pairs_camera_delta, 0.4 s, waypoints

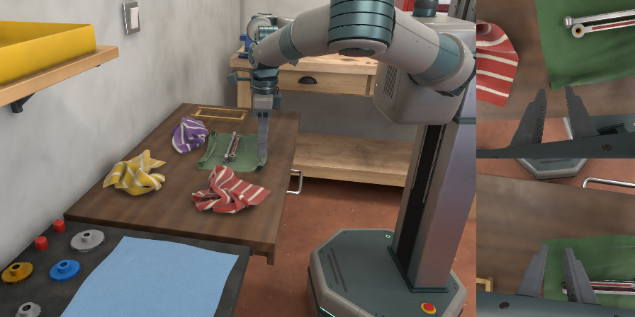R 85 -130 1278, -1 89 45, -22 43 -87, 26. L 67 -25 1070, 0 89 45, 12 -45 89, 30. Base. Camera 1333, 1 -89 -45

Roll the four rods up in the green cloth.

R: position x=+5 y=+16 z=+14 rotation rx=+0.0 ry=-7.8 rz=-3.9 | L: position x=+4 y=+13 z=+18 rotation rx=+0.0 ry=-0.4 rz=-0.3 grip=-3
